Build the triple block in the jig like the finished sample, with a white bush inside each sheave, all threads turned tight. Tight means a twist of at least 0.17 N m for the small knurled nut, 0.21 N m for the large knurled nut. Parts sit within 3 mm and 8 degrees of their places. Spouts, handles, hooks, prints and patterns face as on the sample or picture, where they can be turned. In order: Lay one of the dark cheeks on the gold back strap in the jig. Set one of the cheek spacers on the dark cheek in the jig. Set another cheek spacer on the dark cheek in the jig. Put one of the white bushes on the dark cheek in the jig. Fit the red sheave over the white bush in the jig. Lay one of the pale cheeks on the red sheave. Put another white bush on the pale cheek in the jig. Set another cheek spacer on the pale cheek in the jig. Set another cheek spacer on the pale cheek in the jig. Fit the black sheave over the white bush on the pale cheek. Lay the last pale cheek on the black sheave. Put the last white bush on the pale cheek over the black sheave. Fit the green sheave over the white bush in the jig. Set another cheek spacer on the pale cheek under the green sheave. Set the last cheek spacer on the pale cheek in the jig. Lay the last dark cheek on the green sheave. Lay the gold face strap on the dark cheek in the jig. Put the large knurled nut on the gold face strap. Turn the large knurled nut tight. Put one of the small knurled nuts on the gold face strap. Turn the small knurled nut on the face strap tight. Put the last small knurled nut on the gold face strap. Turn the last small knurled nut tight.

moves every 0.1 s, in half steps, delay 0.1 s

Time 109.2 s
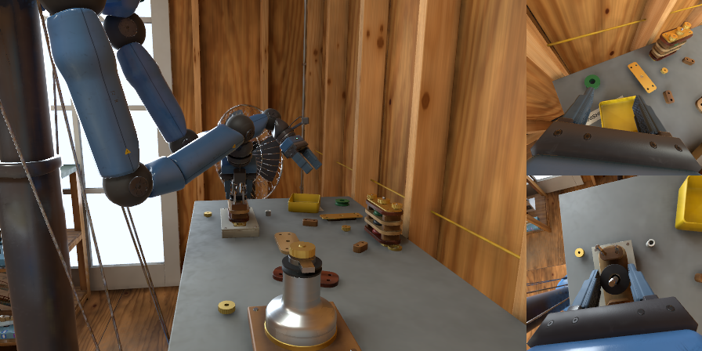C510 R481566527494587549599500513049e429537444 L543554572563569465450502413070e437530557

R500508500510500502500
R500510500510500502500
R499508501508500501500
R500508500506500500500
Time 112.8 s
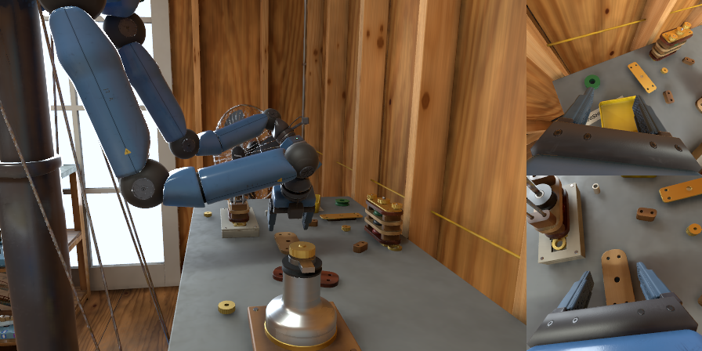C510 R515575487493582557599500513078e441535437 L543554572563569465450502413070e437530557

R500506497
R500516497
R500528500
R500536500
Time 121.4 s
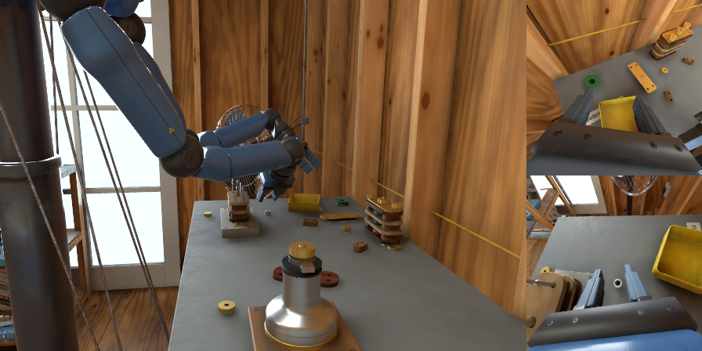C510 R502573548473571565593500538039e455525461 L543554572563569465450502413070e437530557

hold
hold
R500508497
R500516497
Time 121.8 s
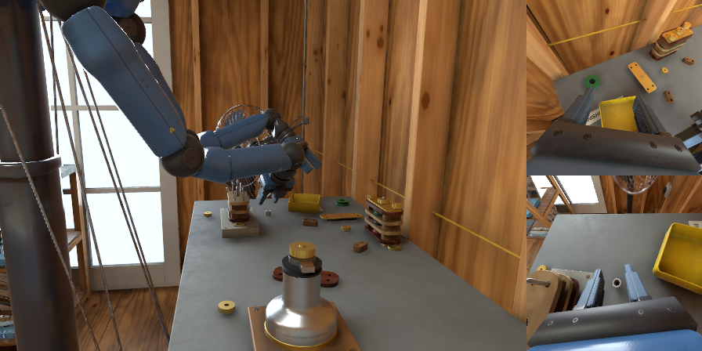C510 R502574548473571565592500538039e455525461 L543554572563569465450502413070e437530557

R501528499
R501536499500502500500
R501532499
R500522500
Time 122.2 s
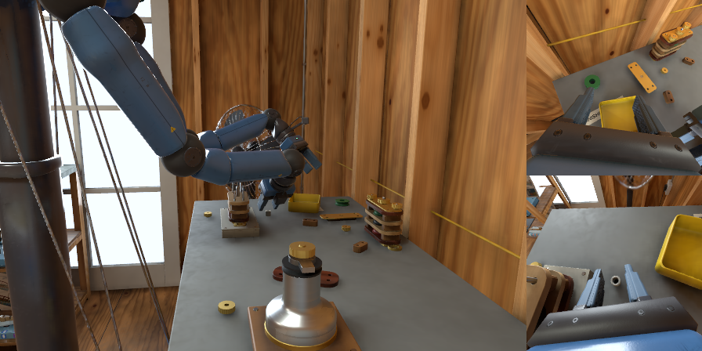C510 R502581547473571565593500538039e455525461 L543554572563569465450502413070e437530557

hold
hold
R499500499500500500470
hold
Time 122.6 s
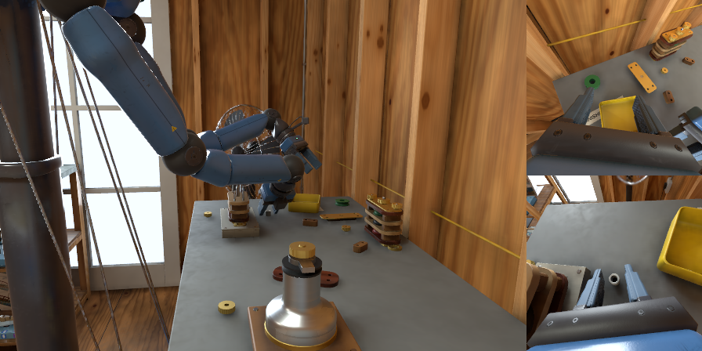C510 R502583547473571565593500538039e456524461 L543554572563569465450502413070e437530557

hold
hold
hold
hold
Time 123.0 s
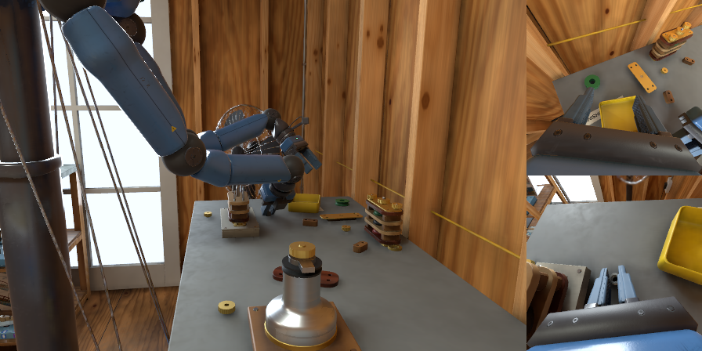C510 R502583547473571565593500538017e456524461 L543554572563569465450502413070e437530557

hold
hold
R500490500
R500478500
R499460499
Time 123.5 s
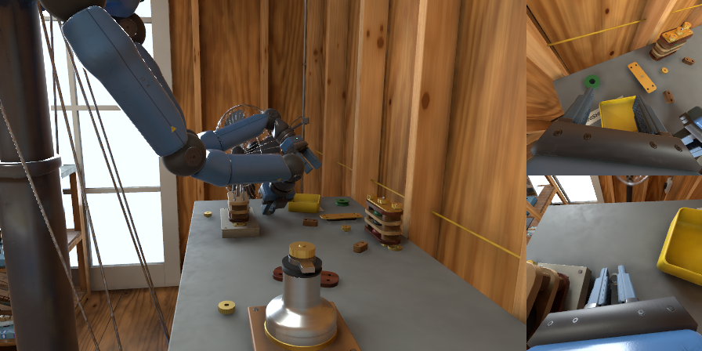C510 R502581547473571565593500538017e455525461 L543554572563569465450502413070e437530557

R495444494
R488426484
R481412469
R466412447
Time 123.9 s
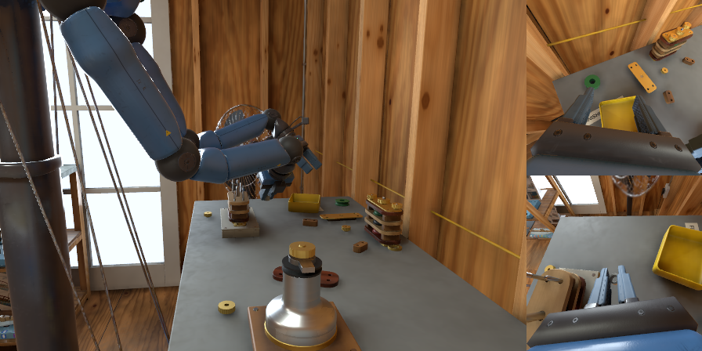C510 R500568545474571565593500537017e453527459 L543554573563569465450502413070e437530557

R453420429
R447438422
R448456420
R456472432
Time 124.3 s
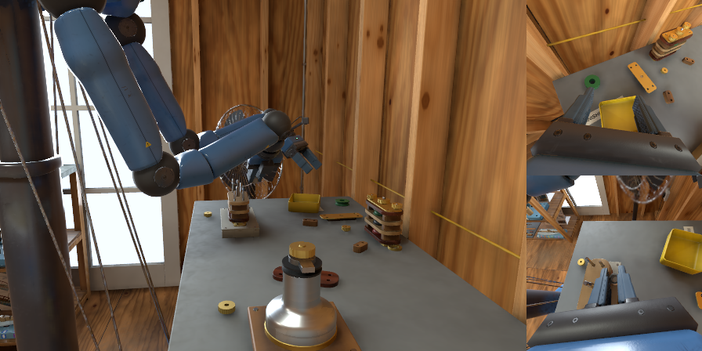C510 R491552529474571566593499537017e443533450 L543554572563569465450502413070e437530557

R465482448
R475488466
R486494478
R494498490
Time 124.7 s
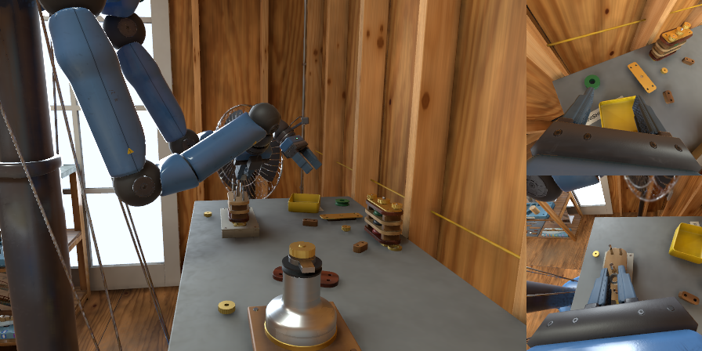C510 R484548518474571565593500538017e435536442 L543553572563569465450502413070e437530557

hold
hold
R497500505
R492500515
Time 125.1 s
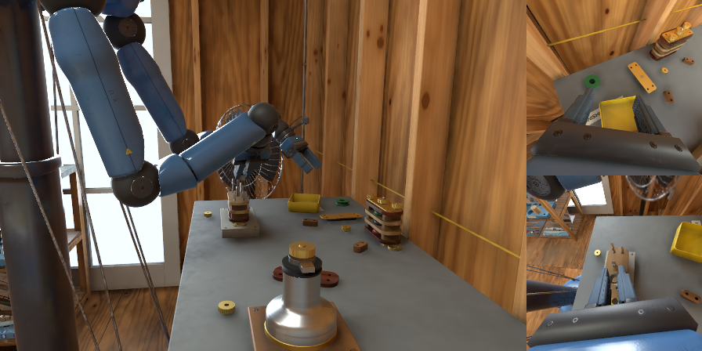C510 R483548518473571565593500538017e435537442 L543554572563569465450502413070e437530557

R488502529
R485502537
R485506532
R489512521
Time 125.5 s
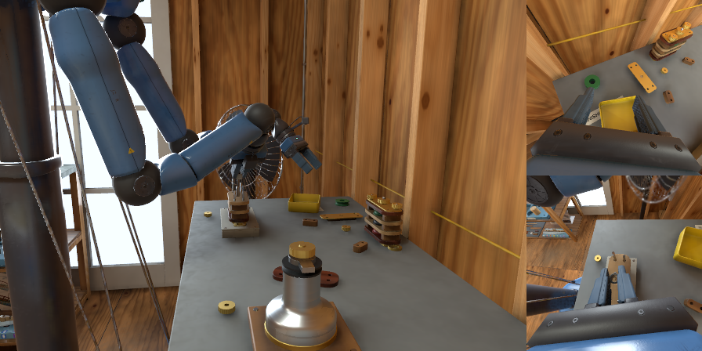C510 R481548524473571565593500538017e435536444 L543554572563569465450502413070e437530557

R495518510
R500518503
R500518500
R499520499
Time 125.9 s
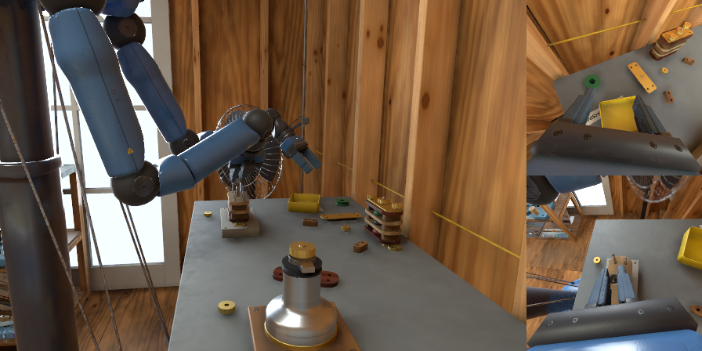C510 R480553527473571565593500538017e434537444 L543554572563569465450502413070e437530557

R499520499
R500520500
R500524500
R500530500
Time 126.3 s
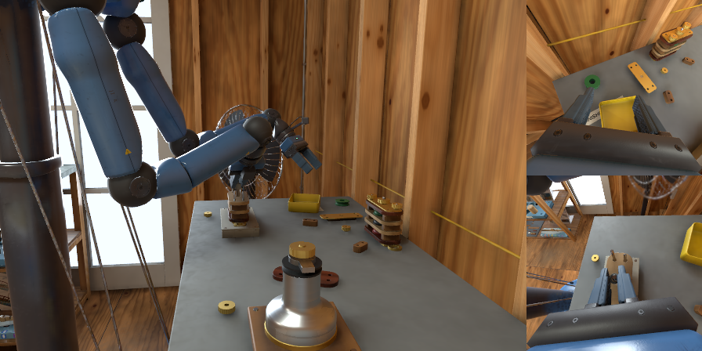C510 R480558527473571565593500538017e433537443 L543554572563569465450502413070e437530557

R500524500
R499516499
hold
hold
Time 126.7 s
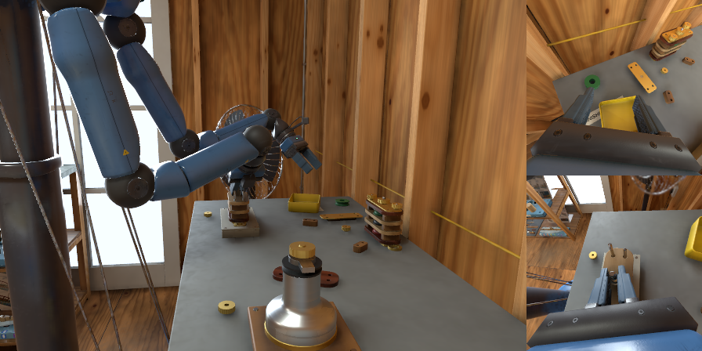C510 R480562526473571565593500538017e432537443 L543554572563569465450502413070e437530557

R500500500
hold
R500498500500500500510
hold
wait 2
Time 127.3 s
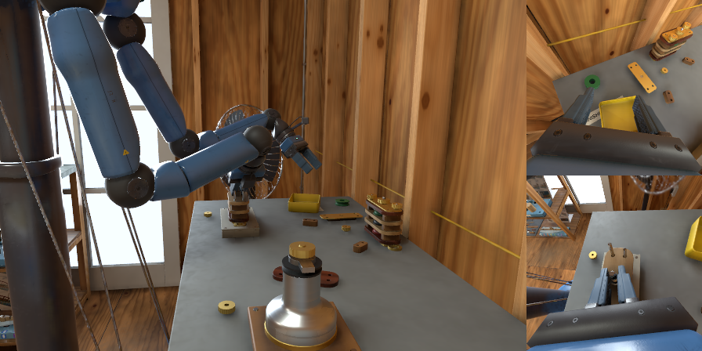C510 R480562527473571565593500538017e432537443 L543554572563569465450502413070e437530557

hold
R499500499
hold
R500500500
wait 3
R500490500 L506504500500498500500
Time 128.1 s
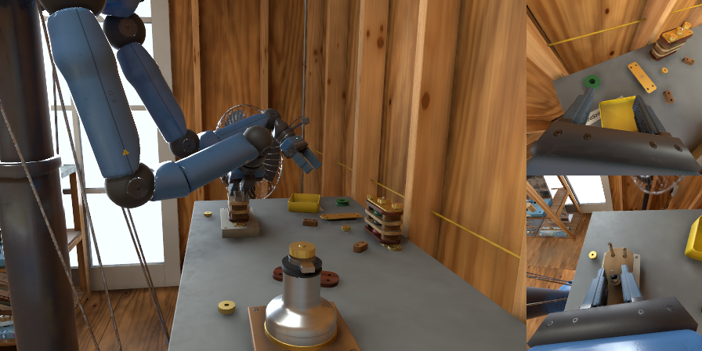C510 R480562526473571565593500538027e432537443 L543554572563569465450502413070e437530557

R500478500 L513510502501496501500
R500462500 L525518504501492504500
R502450496500500500540 L539528508501486507500
R507446478499498499540 L555540510504478510500
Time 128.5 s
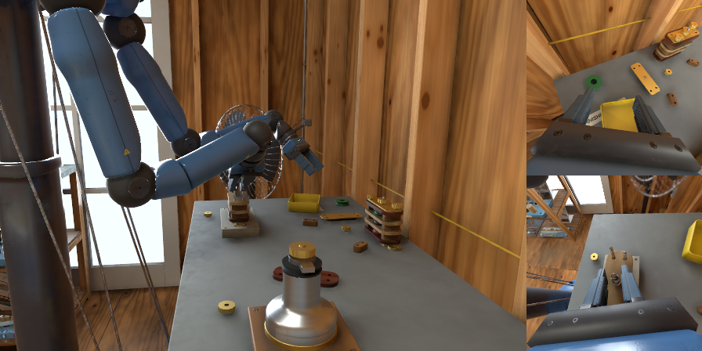C510 R480555526474571565593500538027e433537444 L547557573563571468454501411070e440528557

R514454453495496494540 L566550511505470514500
R525490422491494487540 L569550511503468516500
R532526397487492482540 L566548511505468514500
R534546387484488479533 L555542510505474512500
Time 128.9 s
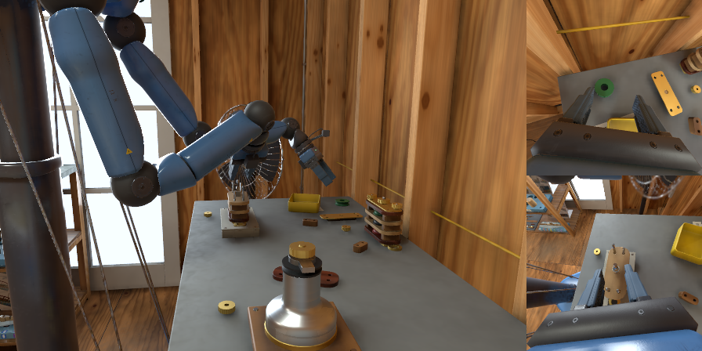C510 R483549516476575562592496540045e434537442 L560566576561577481471499404070e450523557

R534556387482486476500 L542532508502482509500
R532558389480486475500 L528520507502490506500
R532556391480488475500 L517510504503494503500
R530552398483490478500 L507504502
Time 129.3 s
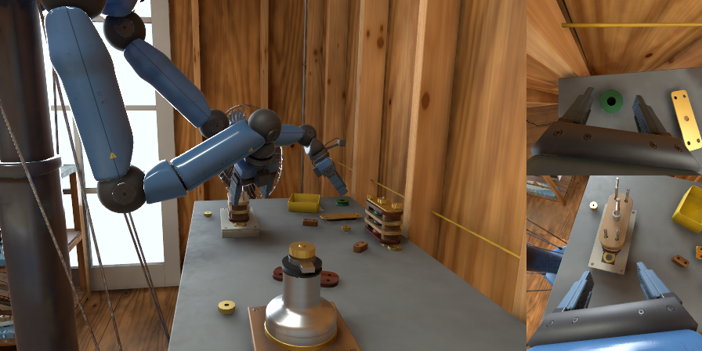C510 R491560492485585550586486549078e430538436 L570574577557582491485500401070e461514558

R528546408487490482500
R523540423488494487500
R518530442492496491500
R512520462
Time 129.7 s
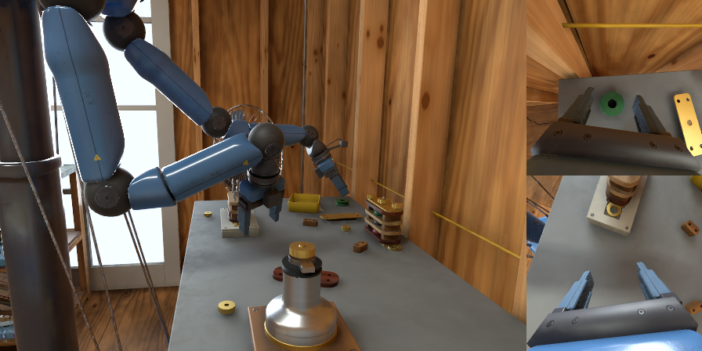C510 R497570472494591541580480556078e425539433 L570575577557582493487500401070e462513558

R507512478
R502506490497500500500
hold
R500500500499500499500
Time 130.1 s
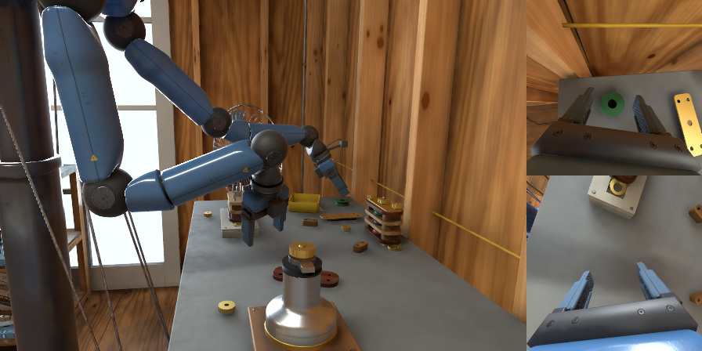C510 R499573466495592539579480558078e425539432 L571575577557582493487500401070e462513558

hold
hold
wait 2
L501500501
hold
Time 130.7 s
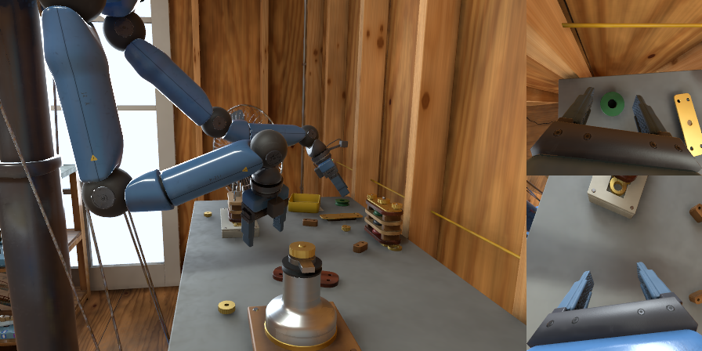C510 R499573466495592539579480558078e425539432 L571575578557582493487500401070e462513558

hold
hold
L499506499
L499516499
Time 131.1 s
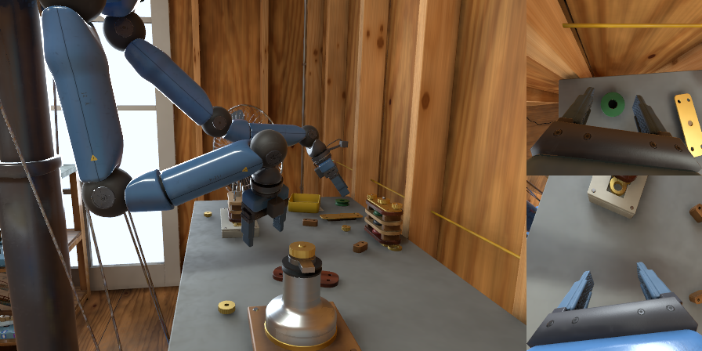C510 R499573466495592539579480558078e425539432 L571575578557582493487500401070e462513558

L499528499
L499536499
L499532499
L500520500
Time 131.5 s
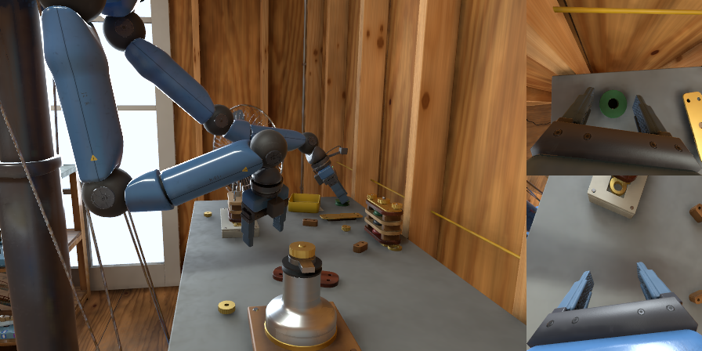C510 R499573466495592539579480558078e425539432 L570582577557582492487500401070e464511558

L500508500
hold
hold
L500500500499500499465
L500500500
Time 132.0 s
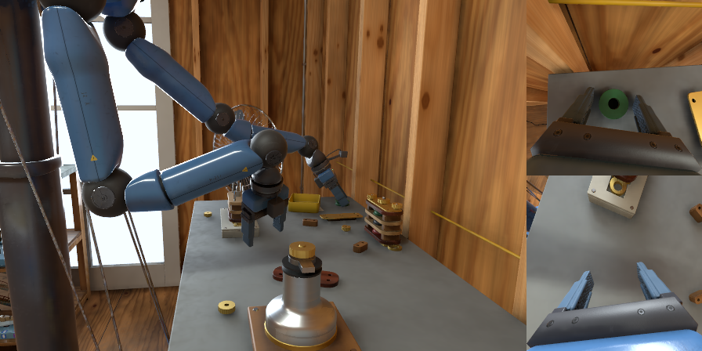C510 R499573466495592539579480558078e425539432 L571583577557582492487500401070e465510559

L499500501500500500500
hold
hold
hold
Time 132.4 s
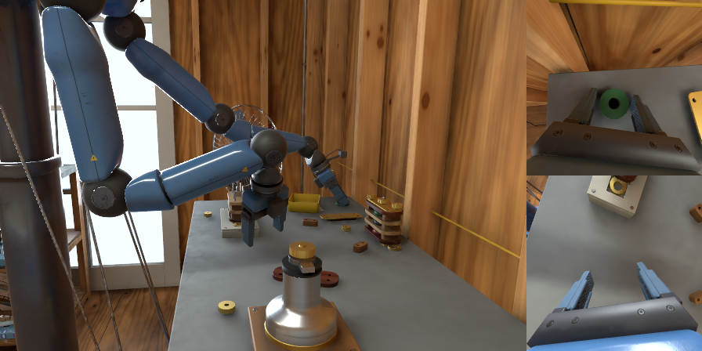C510 R499573466495592539579480558078e425539432 L570584578557582492487500401049e465510559

hold
hold
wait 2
L500490500
L499480499
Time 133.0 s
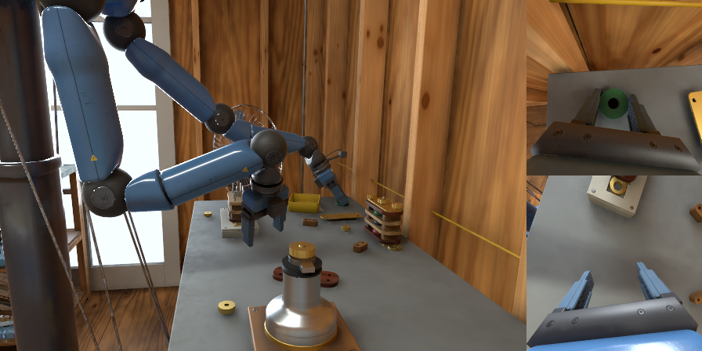C510 R499573466495592539579480558078e425539432 L570583577557582492487500401049e464511558

L492470494500502500500
L480460486500506500500
L459456475500510500500
L440456462500512500500
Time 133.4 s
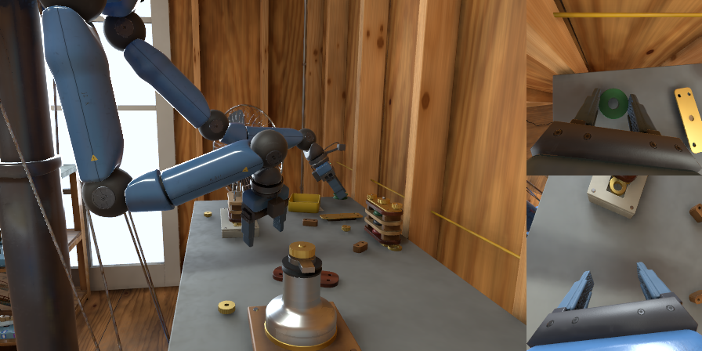C510 R499573466495592539579480558078e425539432 L567576575557582491484500401049e460515557

L421458450500518500500
L410460444500522500500
L406464439499526501500
L405466438499528501500
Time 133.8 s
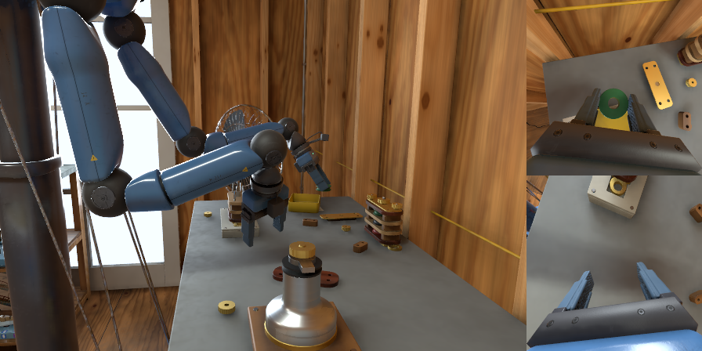C510 R499573466495592539579480558078e425539432 L549567564555582483470501405049e443528551

L405468438500530500500
L405468438500532500500
L403466436499532501500
L402466437499532501500
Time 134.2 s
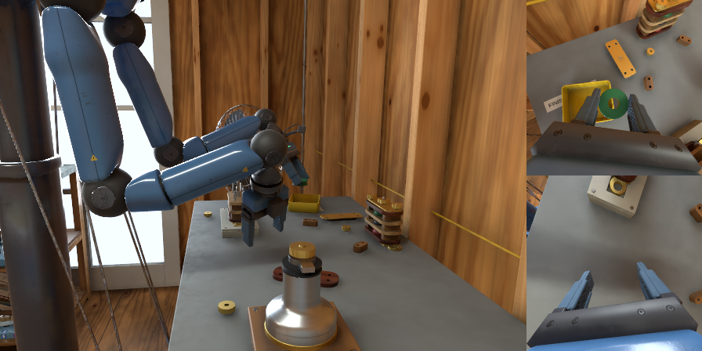C510 R499573466495592539579480558078e425539432 L528559551550582472450501414049e427535546

L403468439499530501500
L403468439499530501500
L403468439499528501500
L406470439499526501500
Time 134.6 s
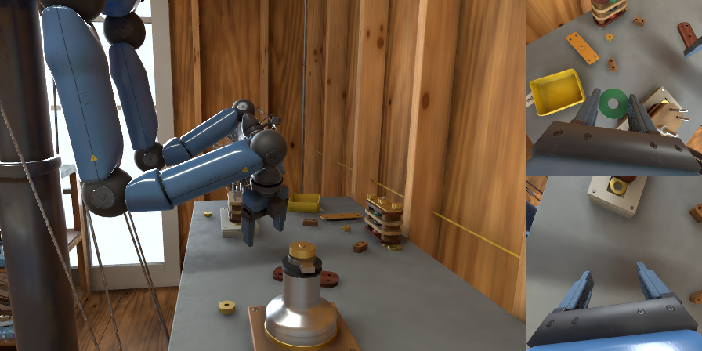C510 R499573466495592539579480558078e425539432 L506552537542582461432501427049e414538541

L413474444499522501500
L422480451499516501500
L437492459500512500500
L452500470500508500500
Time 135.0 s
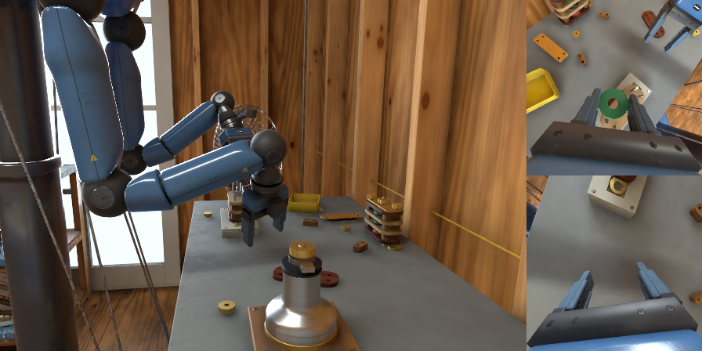C510 R499573466495592539579480558078e425539432 L488547526536582456422500437049e401539538

L470508481499506501500
L486512491
hold
L500502500
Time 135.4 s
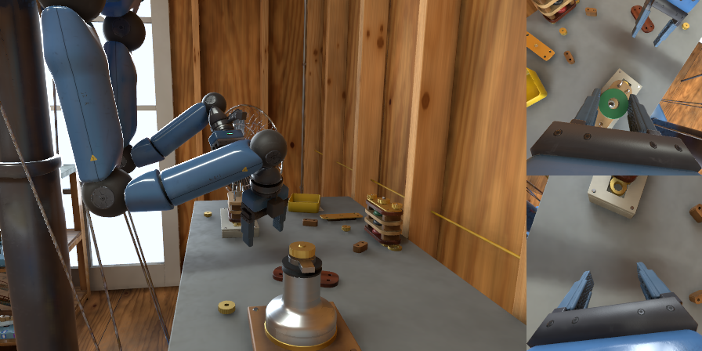C510 R499573466496592539579480558078e425539432 L482548522534582454420500440049e393539537

hold
hold
L500500500
L500502500504500502500
L501504499507500505500
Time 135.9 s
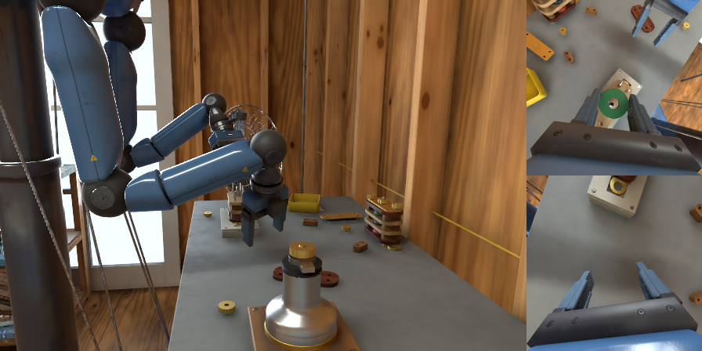C510 R499573466496592539579480558078e425539432 L482549522534583455420500440049e393539537

L501506499509500508500
L500516500509500508500
L500528500507500505500
L500532500504500502500
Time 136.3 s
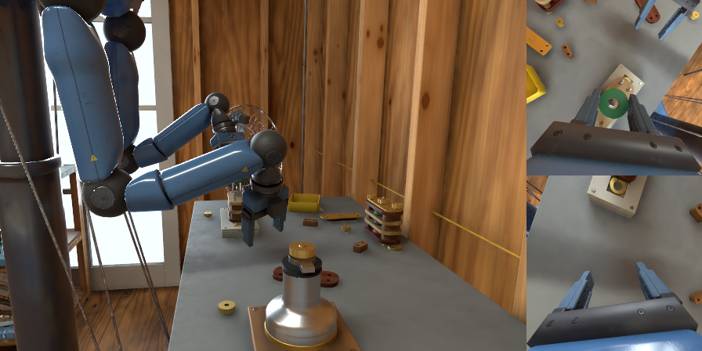C510 R499573466495592539579480558078e425539432 L482551522530587460420500440049e395539537

L500528500
L500520500
L500514500
hold
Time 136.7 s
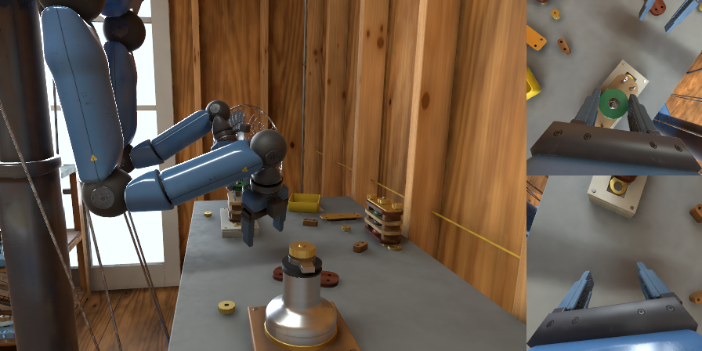C510 R499573466496592539579480558078e425539432 L483557522530587461420500440049e393539537

hold
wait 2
L500500500
L500504500
L499506501
